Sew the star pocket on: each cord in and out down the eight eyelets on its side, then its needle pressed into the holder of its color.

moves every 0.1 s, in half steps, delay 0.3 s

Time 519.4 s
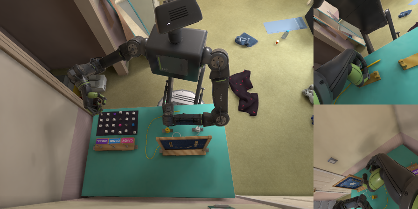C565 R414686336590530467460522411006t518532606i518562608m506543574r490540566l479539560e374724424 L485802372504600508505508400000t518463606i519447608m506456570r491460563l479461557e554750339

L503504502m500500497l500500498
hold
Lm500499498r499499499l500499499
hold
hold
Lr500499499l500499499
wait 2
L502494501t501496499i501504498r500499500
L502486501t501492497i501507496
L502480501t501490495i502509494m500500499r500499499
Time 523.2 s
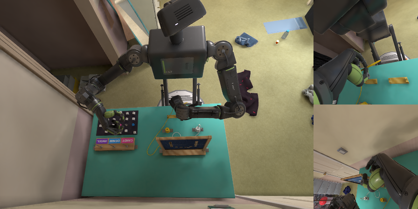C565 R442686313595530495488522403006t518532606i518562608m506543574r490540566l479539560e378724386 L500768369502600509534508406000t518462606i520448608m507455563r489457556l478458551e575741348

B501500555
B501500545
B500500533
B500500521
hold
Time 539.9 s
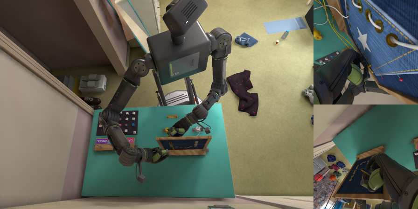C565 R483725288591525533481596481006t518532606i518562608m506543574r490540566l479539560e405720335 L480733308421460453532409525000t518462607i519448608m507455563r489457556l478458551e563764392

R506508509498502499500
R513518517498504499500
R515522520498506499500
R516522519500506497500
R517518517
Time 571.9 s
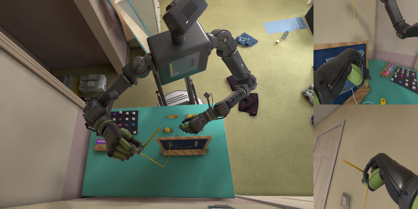C565 R472637276585534460511414450000t517537607i519552609m506545563r490543556l478542551e393700340 L497735325421561504546555570006t518468607i518438608m507457574r490460566l479461559e598747387

R521602498494476515500 L483502493467508488500
R520602500491476516500 L483502493467508488500
R520602500491476516500 L483502493465510490500
R520600500492474514500 L483502493468510490500
R520600500491472513500e537548492 L483502490468510490500
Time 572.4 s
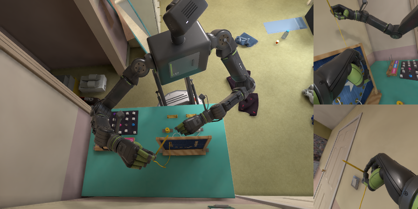C565 R477663275586543474531414459000t517537607i519552609m506545563r490543556l478542551e395712341 L493736322427568491556567549006t518468607i518438608m507457574r490460566l479461559e596747384

R520602500491472513500 L483502490468510490500
R520602500491472513500 L486502492473508490500
R522600501491472513500 L491502496479506492500
R520602502491472513500 L496500499488504496500
R519602501491470513500
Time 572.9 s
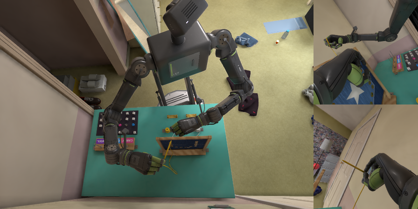C565 R482691274585552492549416476000t517537607i519552609m506545563r490543556l478542551e405727340 L488737318432570477566572522006t518468607i518438608m507457574r490460566l479461559e592746379

R519600501489468512500e542504476
R519598501489468512500
R518592503490470510500
R515582503491474509500t502511495
R512562504494480508500
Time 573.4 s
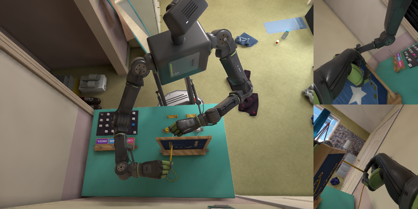C565 R486720274579561510561421500000t517537607i519552609m506545563r490543556l478542551e416734335 L487738318433569473568572515006t518468607i518438608m507457574r490460566l479461559e590745378

R509542504495486507500
R505518503497492505500
hold
hold
R500498503
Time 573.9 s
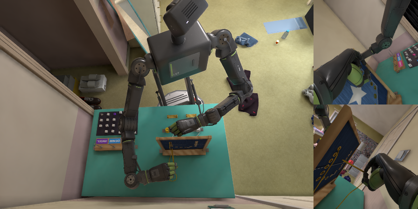C565 R489739274572567521565426517000t517537607i519552609m506545563r490543556l478542551e427733330 L487738318433569473568572515006t518468607i518438608m507457574r490460566l479461559e590745378

hold
hold
hold
hold
hold
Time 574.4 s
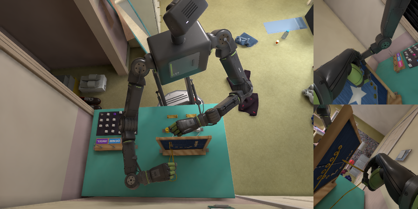C565 R489739274571567521565426517000t517537607i519552609m506545563r490543556l478542551e427732329 L487738318433569473568572515006t518468607i518438608m507457574r490460566l479461559e590745378

hold
hold
hold
hold
hold
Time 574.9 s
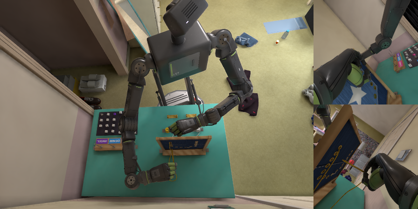C565 R489739274571567521565426517000t517537607i519552609m506545563r490543556l478542551e427732329 L487738318433569473568572515006t518468607i518438608m507457574r490460566l479461559e590745378

hold
hold
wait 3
R500496514503498500500
R500494524506496502500
R499494529506496502500
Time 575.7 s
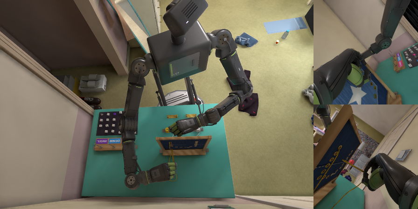C565 R489739274571567521565426517000t517537607i519552609m506545563r490543556l478542551e427732329 L487738318433569473568572515006t518468607i518438608m507457574r490460566l479461559e590745378

R500494527
R500496524502498501500
R499496522
R503498524500494500500
R505498531498486499500
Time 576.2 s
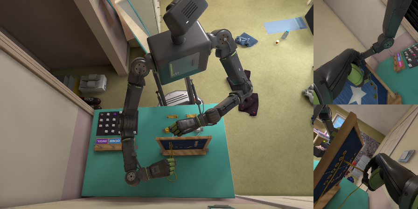C565 R489738280570567525565426516000t517537607i519552609m506545563r490543556l478542551e425735332 L487738318433569473568572515006t518468607i518438608m507457574r490460566l479461559e590745378

R508496537497478500500
R508496540496474502500e506492492
R503498541496480502500
R493498541497490500500
R488498541
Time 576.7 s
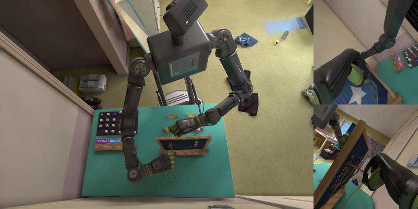C565 R489738289565568534563427527000t517537607i519552609m506545563r490543556l478542551e424736333 L487738318433569473568572515006t518468607i518438608m507457574r490460566l479461559e590745378

R490498535
R495500521
R500498507
hold
hold
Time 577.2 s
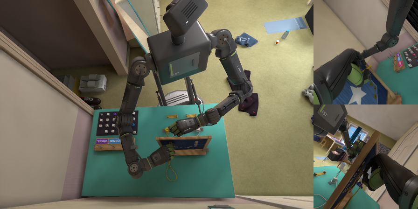C565 R487739298563569536562428531000t517537607i519552609m506545563r490543556l478542551e419738337 L487738318433569473568572515006t518468607i518438608m507457574r490460566l479461559e590745378

hold
hold
hold
R502498504
hold
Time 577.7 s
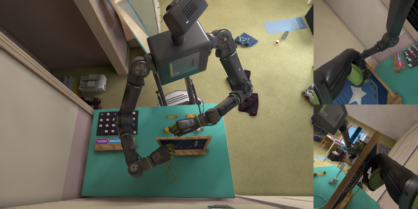C565 R487739298563569536562428530000t517537607i519552609m506545563r490543556l478542551e419739338 L487738318433569473568572515006t518468607i518438608m507457574r490460566l479461559e590745378

hold
hold
hold
hold
hold
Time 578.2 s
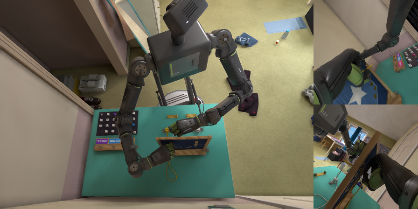C565 R487739298563569536562428530000t517537607i519552609m506545563r490543556l478542551e419739338 L487738318433569473568572515006t518468607i518438608m507457574r490460566l479461559e590745378

hold
L487500498497496500500
L471504492494492501500
L465508490496492499500
L469510492496494499500
L477512494
L485514494
hold
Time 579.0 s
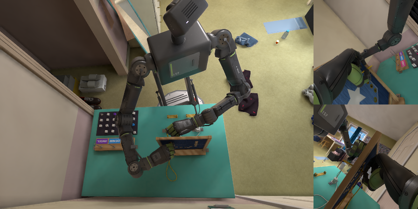C565 R487739298563569536562428530000t517537607i519552609m506545563r490543556l478542551e419739338 L482739316434569469568572516006t518468607i518438608m507457574r490460566l479461559e586747376

L499500502
hold
Lt500495500i501505500
hold
Rt503511495i503488491 Li500505500
Li500505500
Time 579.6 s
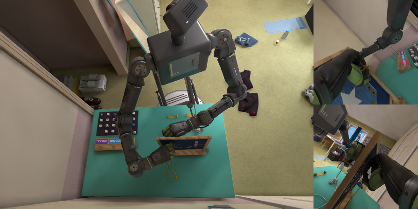C565 R487739298563569536562428530000t517537607i519552609m506545563r490543556l478542551e419739338 L478742314435568467567572516005t518468607i518438608m507457574r490460566l479461559e583748376

Li500505500
Lt500499500i501505500
Lt500501499i501502499
L500498503t500497497i501504497m500500498r500500498l500499499
Lt500492494i501507494m500500497r500500497l501500497
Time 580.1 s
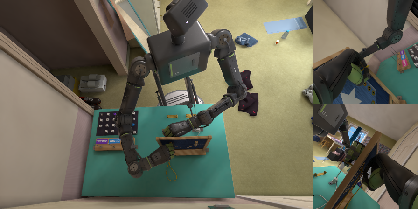C565 R487739298563569536562428530000t518538607i519552609m506545563r490543556l478542551e419739338 L478742314435568467567572516000t518463607i519446608m507457574r490460566l479461559e583748376

Lt501491495i501507495m500500497l501499497
Lt501490496i502508496m500500497r500500497
Lt501491496m500500497r500500497l501499498
Li501509495m500500497l500500498
Li499508496m500500497r500500497l500500498
